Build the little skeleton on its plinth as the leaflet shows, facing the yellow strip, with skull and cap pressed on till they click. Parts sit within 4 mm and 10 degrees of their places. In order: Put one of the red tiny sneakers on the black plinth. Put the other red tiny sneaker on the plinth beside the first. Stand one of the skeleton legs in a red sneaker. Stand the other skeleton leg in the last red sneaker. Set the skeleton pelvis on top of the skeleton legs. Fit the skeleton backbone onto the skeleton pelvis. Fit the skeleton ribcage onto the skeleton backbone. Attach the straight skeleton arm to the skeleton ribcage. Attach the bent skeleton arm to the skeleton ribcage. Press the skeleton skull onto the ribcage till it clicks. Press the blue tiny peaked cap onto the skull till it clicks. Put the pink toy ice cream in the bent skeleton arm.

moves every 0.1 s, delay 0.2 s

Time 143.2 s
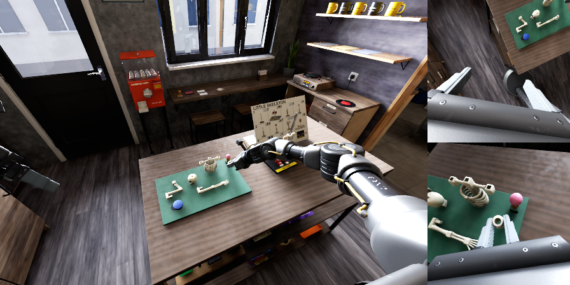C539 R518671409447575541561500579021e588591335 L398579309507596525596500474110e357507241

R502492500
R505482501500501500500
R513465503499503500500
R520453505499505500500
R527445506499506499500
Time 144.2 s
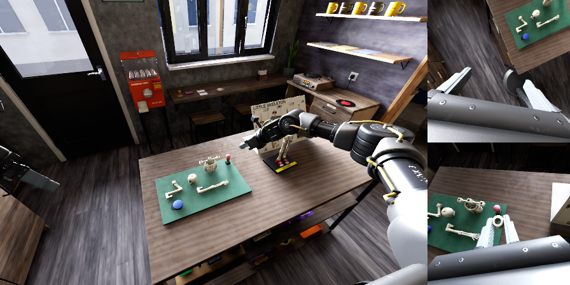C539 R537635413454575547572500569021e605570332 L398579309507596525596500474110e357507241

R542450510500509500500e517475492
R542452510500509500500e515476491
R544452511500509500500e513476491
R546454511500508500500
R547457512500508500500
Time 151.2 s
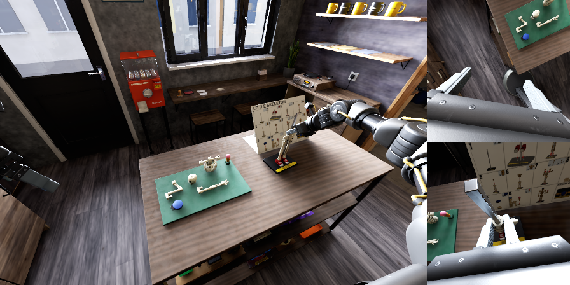C539 R595631426470574560589500545026e618568323 L398579309507596525596500474110e357507241

R492474470
R474477462
R455486463500501500500
R442497469500501501540
R435507477501501501540e494505506
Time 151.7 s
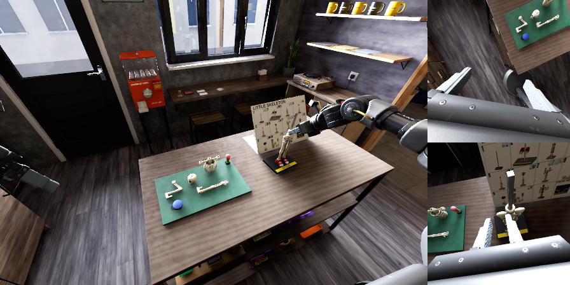C539 R587621412471574560590499544029e629565313 L398579309507596525596500474110e357507242

R434512481501501501540e486506514
R436516484501501501540e479508520
R436519485500501501536
R437521487501501501500
R437522489501501501500
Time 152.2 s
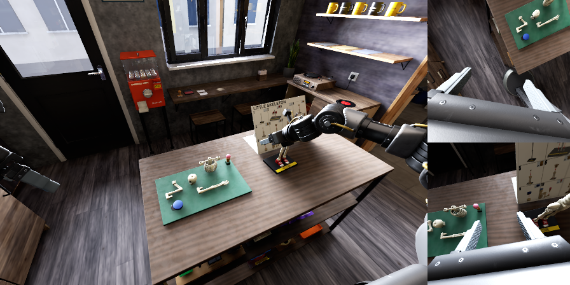C539 R551628401471573562591500542095e622569320 L398579309507596525596500474110e357507241

R438526492e460518526
R437529495501501500500e455519526
R440532497501502500500e451523523
R443534498e452526518
R446538501501501501500e451528513
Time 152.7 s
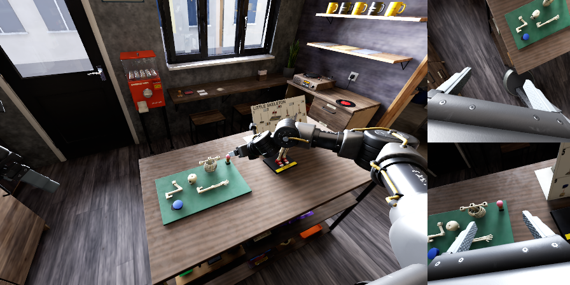C539 R519643398473572564592500540096e601579333 L398579309507596525596500474110e357506241

R449541505e451528509
R458542508e455526505
R469539510e462522502
R482530510
R492519508
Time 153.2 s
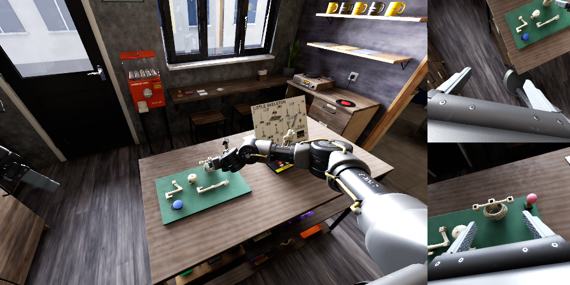C539 R497663402473571565592500539096e577592337 L398579309507596525596500474110e357506241

R499509504
hold
hold
hold
hold
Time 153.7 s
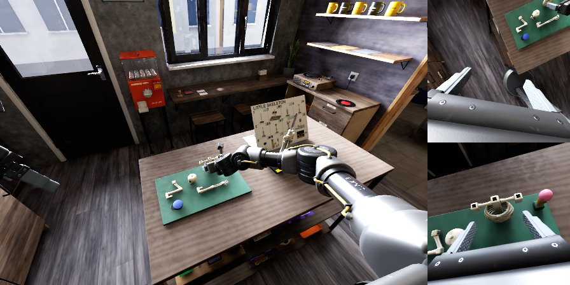C539 R496667404472571565592500539096e573595337 L398579309507596525596500474110e357506241

hold
R500500501
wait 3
R498503502
R497506506
R495511510
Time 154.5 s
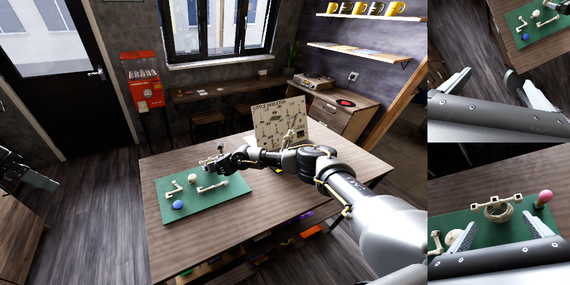C539 R496667404472571565592500539096e572595337 L398579309507596525596500474110e357507241

R494514513500501500500
R495515512
R496513510
R496510508
R497508507
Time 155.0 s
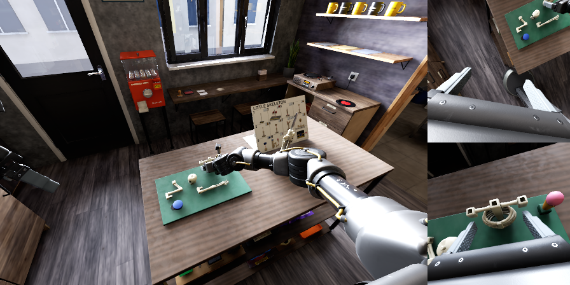C539 R494673409473571565592500538096e565599336 L398579309507596525596500474110e357507241

R498505505
R499504504
hold
R500501500
hold
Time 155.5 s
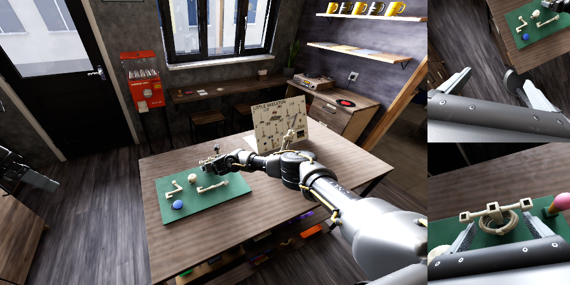C539 R492677413473571565592500538096e560600336 L398579309507596525596500474110e357507241

hold
R500500500500500501460
R500500500500500501460
R500500500500501500460
R500498500500501500460
R500491500500500500460
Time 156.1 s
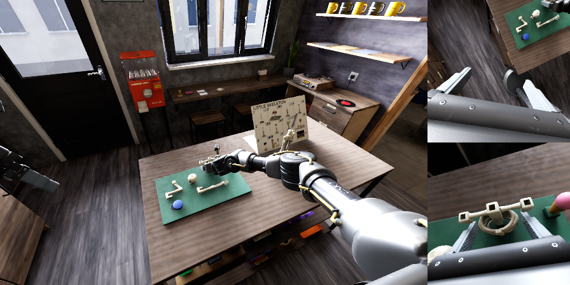C539 R492677412473571565593500538077e561600336 L398579309507596525596500474110e357507241

R500481500500499500490e507487506
R500472500500500500490
R500469500500500500490
R500474500
R500481500
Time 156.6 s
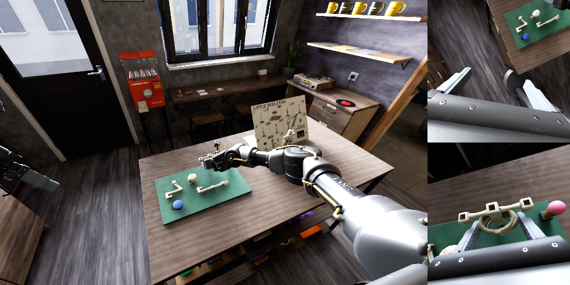C539 R492667412473571565593501538076e564595338 L398579309507596525596500474110e357507241

R500491500
R500496500
hold
hold
R503492500
R507482501
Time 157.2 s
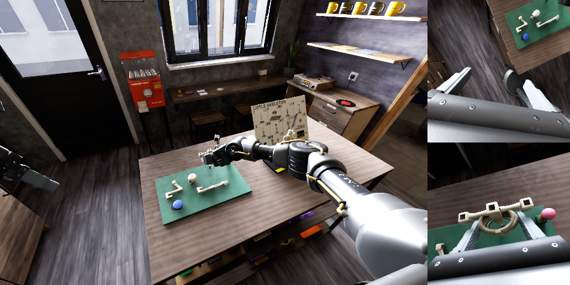C539 R492662412473571565593500538076e566593339 L398579309507596525596500474110e357506241

R517466503499499500500e521478505
R527454503e530470505
R536447505500499500500e538468502
R541448505500499500500e540471498
R544450505e539470496
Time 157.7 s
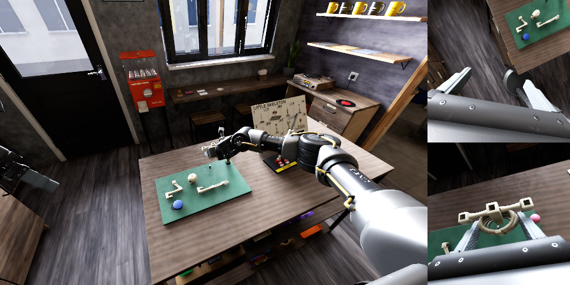C539 R501647413472571565592501539076e578582340 L398579309507596525596500474110e357506241

R545450506500499500500e539471493
R546453506500498500500e536471491
R548454506
R550456506499499500500
R552457507500499500500
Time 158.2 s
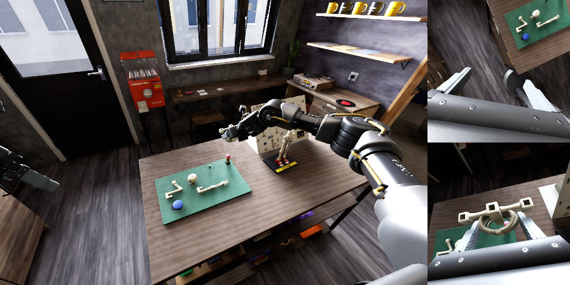C539 R526619416470571564591501541076e598567336 L398579309507596525596500474110e357506241

R553458507500498500500
R553461506
R555462507500499500500
R555464507500499500500e521480485
R556467507500499500500e518482486
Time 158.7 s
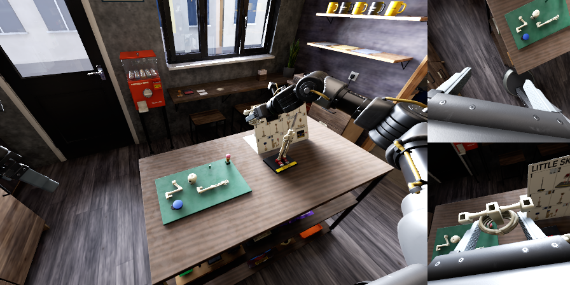C539 R550600419469571563590501543076e612557328 L398578309507596525596500474110e357506241

R558469507500499500500e515483487
R559477507500499500500e511487490
R559482508e507488493
R550494506e505493495
R540504505
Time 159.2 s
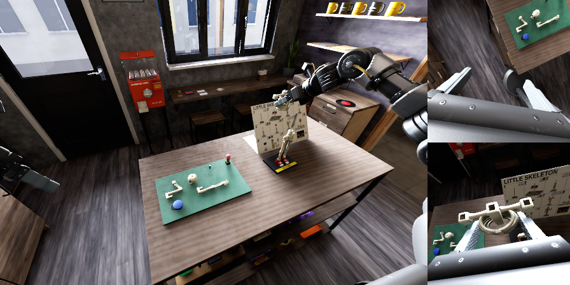C539 R580586423467571562589501545076e619550322 L398579309507596525596500474110e357507241

R527513503
R516517502
R507517501
R502514500
R500510500
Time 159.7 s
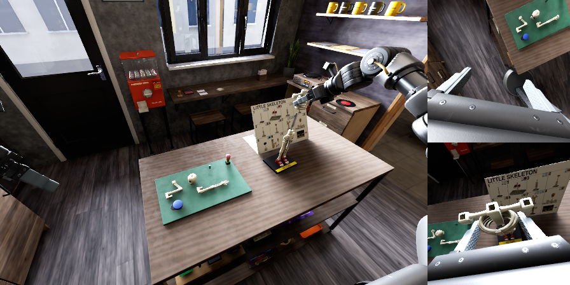C539 R596590425467571563589501545076e621551321 L398579309507596525596500474110e357506241

R500506500
hold
R500501499
hold
hold
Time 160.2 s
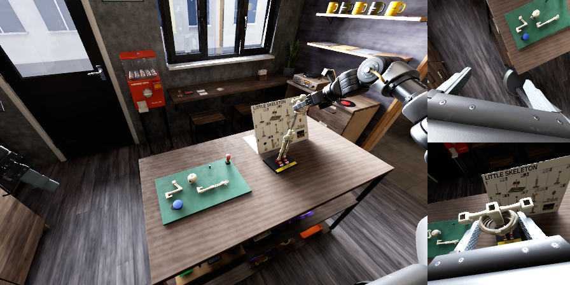C539 R596593425467571563589501545076e622553320 L398579309507596525596500474110e357506241

hold
R499500499501500500500
hold
R499501499
R500502499
R500503500
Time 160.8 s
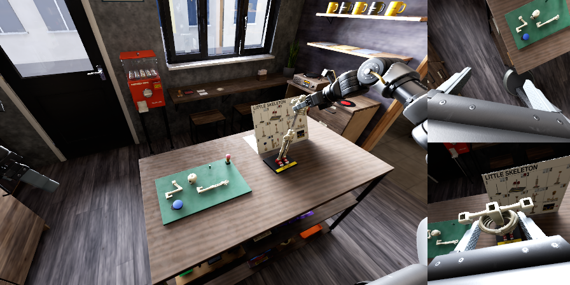C539 R596594424468570563589501545076e622554320 L398579309507596525596500474110e357506241

R500502500
R500502500
R500502499
R500503499
R500505500
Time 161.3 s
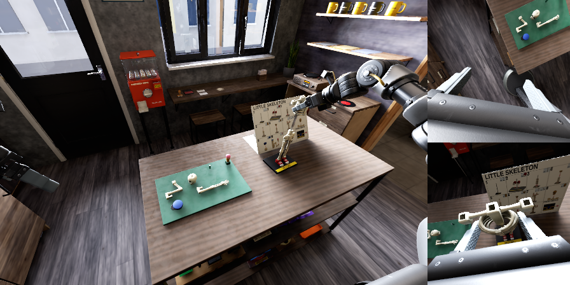C539 R596595424468570563589501545076e623554319 L398579309507596525596500474110e357506241

R500505500
R500504500
hold
hold
hold
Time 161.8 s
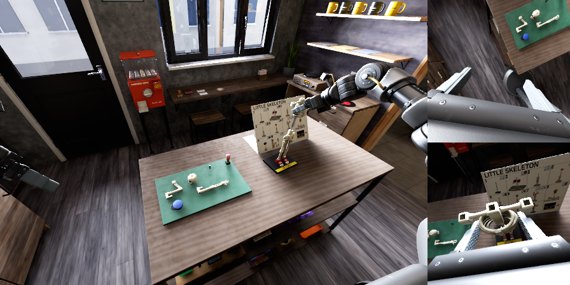C539 R596598424468570563589501545076e623555319 L398579309507596525596500474110e357506241

hold
R499505499
R499511499
R500519499
R500523499500499500500
R500526499
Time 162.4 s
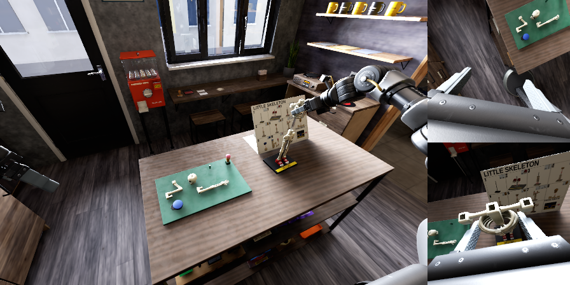C539 R596602424468570563589500545076e623558319 L398579309507596525596500474110e357506241

R500526499
R500523499
R500519499
R500515499
R500512499
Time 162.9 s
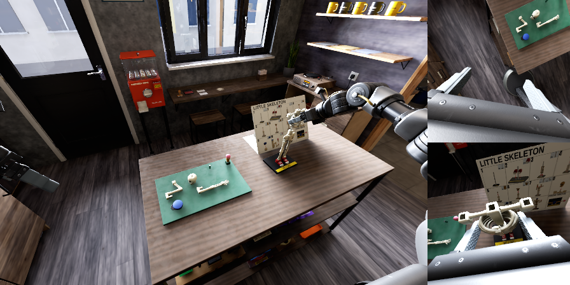C539 R596613424467570563589500546076e624563318 L398579309507596525596500474110e357506241

R500509499
R500507499
R500505499
R500503499
hold
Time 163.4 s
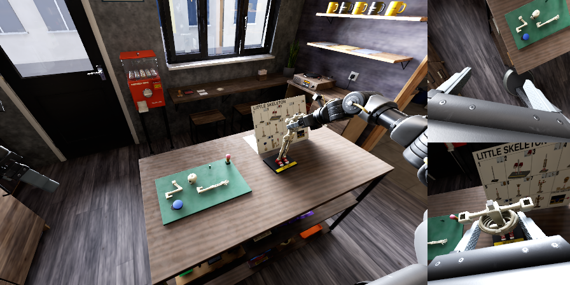C539 R596619424467570563589500546076e624566318 L398579309507596525596500474110e357506241

hold
R499500499500500500510
R500499498500500500508
R504491491
R509479483e517486485
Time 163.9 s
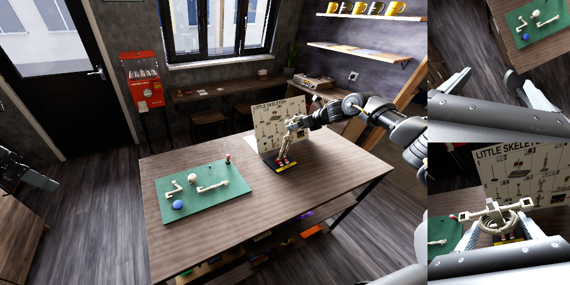C539 R596619424467570563589500546084e624566318 L398579309507596525596500474110e357506241

R513465475e522482477
R514456473
R511452480
R505453490
R501464497
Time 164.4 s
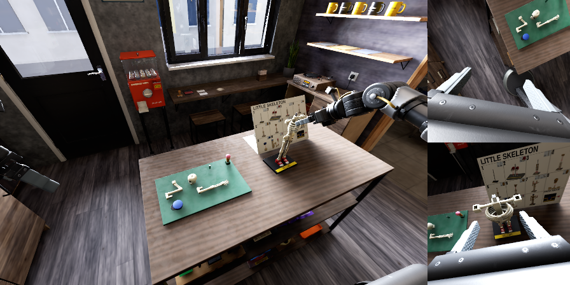C539 R601602414467570564589500545084e633559309 L398579309507596525596500474110e357507242

R499478500
R500490500
R501496499
R501499499
hold
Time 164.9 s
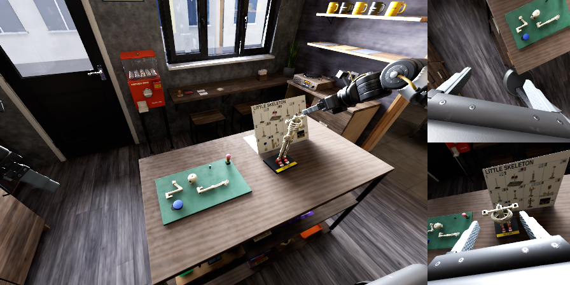C539 R602591412467570563589500546084e633555309 L398579309507596525596500474110e357507241

B500500501
B500500511
B500500529
R497500500 L499500499 B500500547
R495499500 B500500554
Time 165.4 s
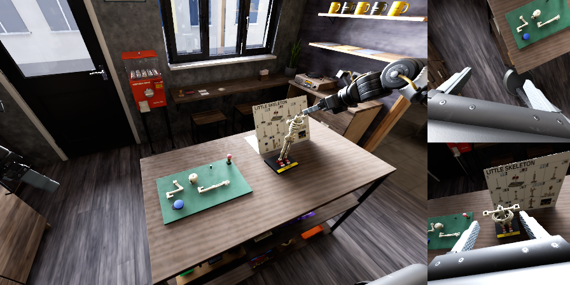C539 R602592412467570563589501546084e633555306 L398579309507597525596500474110e357506243

L496501498 B500500550
R499499500 B500500537
B500500518
R506501499 L505498501
hold
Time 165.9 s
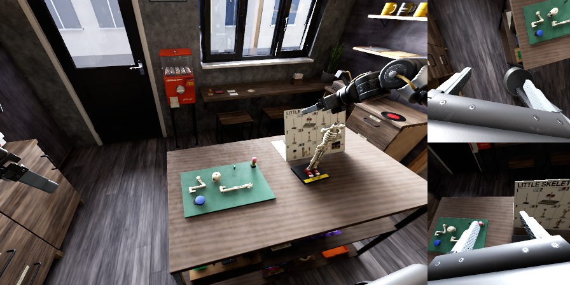C539 R602591413467570563589500546084e633555309 L398579308507596526596499474110e358507241

hold
hold
hold
hold
hold
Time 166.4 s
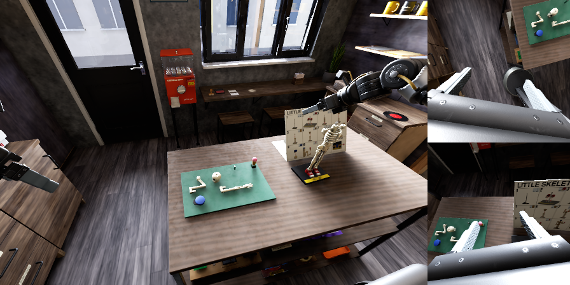C539 R602591412467570563589500546084e633555309 L398579309507596525596500474110e357506241

hold
hold
hold
R492504497500499498462
R484511494499497496500
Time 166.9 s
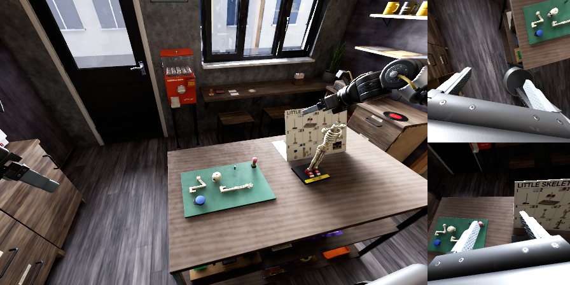C539 R602591413467570563589501546084e632555309 L398579309507596525596500474110e357507241

R470523489498493492500
R459533485497489488500
R450539482496486484500
R447540481495483483500
R445539480494481482500
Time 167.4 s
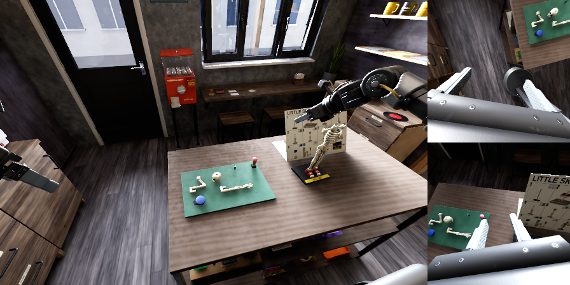C539 R583606406472579555579486560046e629558312 L398579309507596525596500474110e357507241

R446538479494480482500e469501529 Le500500500
R447538479493478482500e464500531
R448538479492476482500e457503534
R448538479491476483500e452503533
R446539479490475485500e446501533
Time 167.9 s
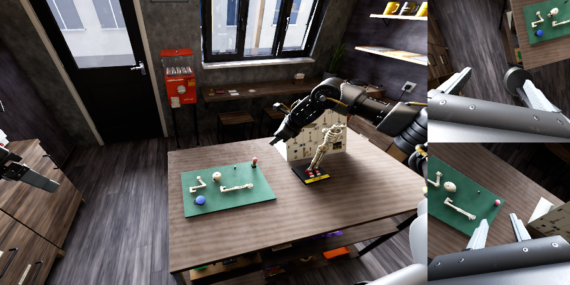C539 R559624397481591537548476584046e614559327 L398579309507596525596500474110e357507241

R447538479490476486500e442500530
R447538479490476487500e437504527
R449538479490477489500e436507522
R449540479490478491500e433508518
R451541481491480493500e435514511
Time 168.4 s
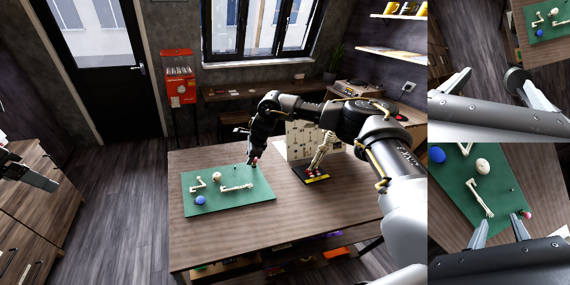C539 R531644386493599514502486599046e583561342 L398578309507596525596500474110e357506241

R452543482491482495500e434519506
R459542484494488496500e445524500
R468538488497494498500
R480530492
R490520496500499500500
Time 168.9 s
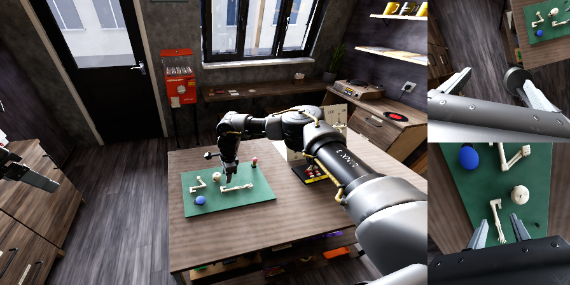C539 R509665377500600500475500597046e554571344 L398579309507596525596500474110e357506241

R497510499
hold
hold
hold
R500504500
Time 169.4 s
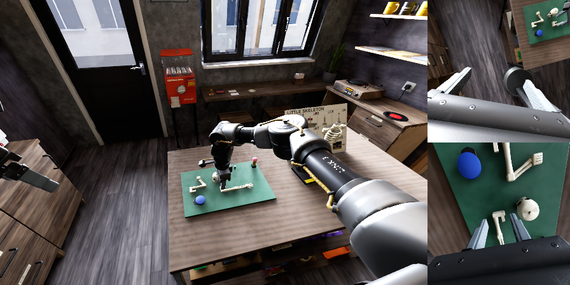C539 R506671377500600500474500597046e549575344 L398578309507596525596500474110e357506241

R500510499
R500518499
R500523499500501500500
R500522499
R500517499
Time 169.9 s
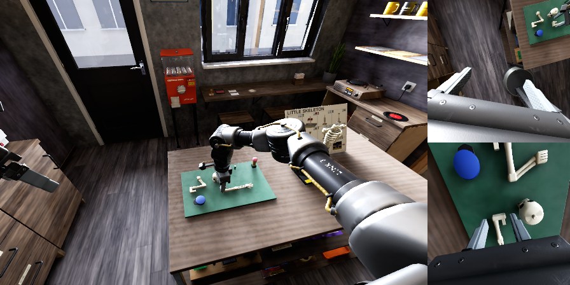C539 R506677376500600500475500597046e547579343 L398578309507596525596500474110e357506241

R500511500
R500508500
hold
hold
hold
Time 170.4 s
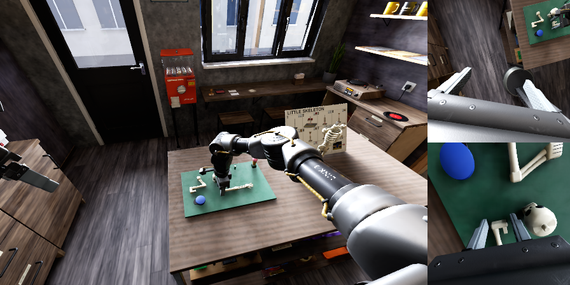C539 R506683376500600500475500597046e546583341 L398578309507596525596500474110e357506241

R500500500500500501460
R500500500500500501460
R501500500500500500460
R500498500500500500460
R500493500500500500490
R500487500500500500490
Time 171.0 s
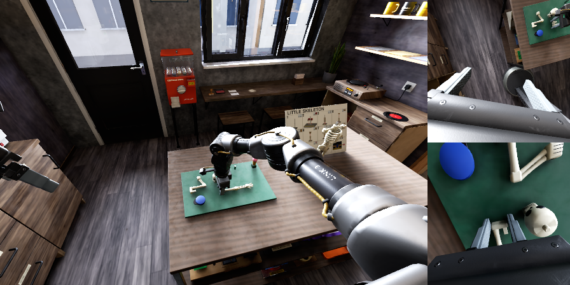C539 R506683376500600500475500597033e546583341 L398578309507596525596500474110e357506241

R501483500500500500490
R500481499
R500484499
R500489500
R500495500
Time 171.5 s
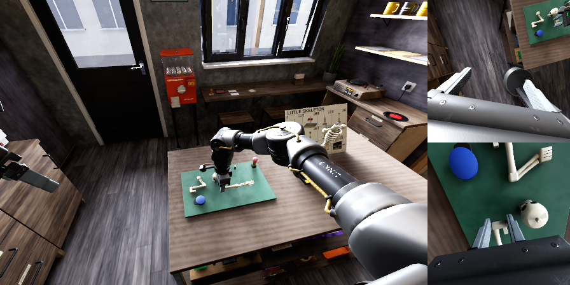C539 R506675376499600500475499597033e549578343 L398578309507596525596500474110e357506241

hold
hold
hold
B500500495
B500500481
R502500500 B500500462
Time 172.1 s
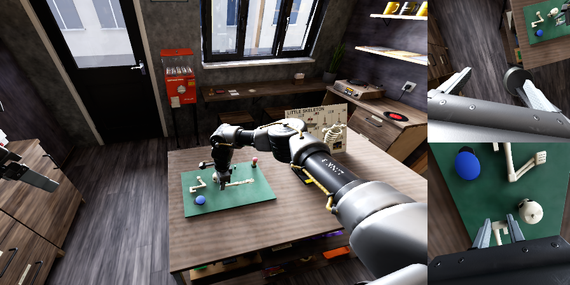C539 R506674376499600500475500597033e550578343 L398579309507596525596500474110e357506241

L503500502 B500500448
B500500445
B500500454
L500499499 B500500473
hold
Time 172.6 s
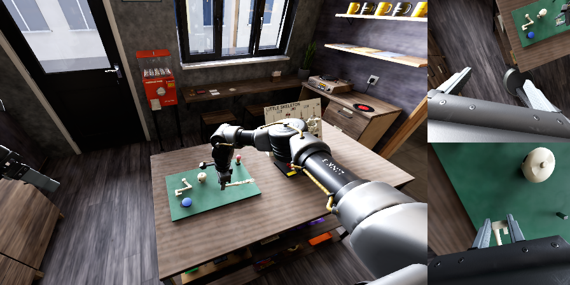C539 R506674376499600500475500597033e551577342 L399579309507596525596500474110e357506243

R495498498 L494500496
hold
hold
hold
hold
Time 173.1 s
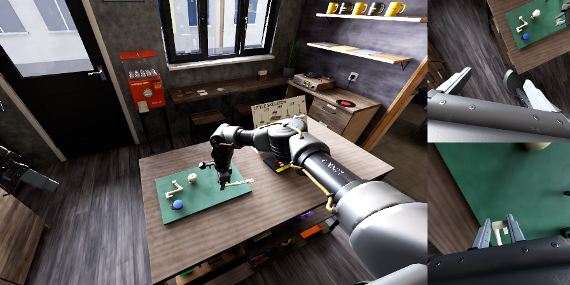C539 R506674376500600500475500597033e550578343 L398579309507596525596500474110e358507241

hold
hold
R499499499
hold
R502499501
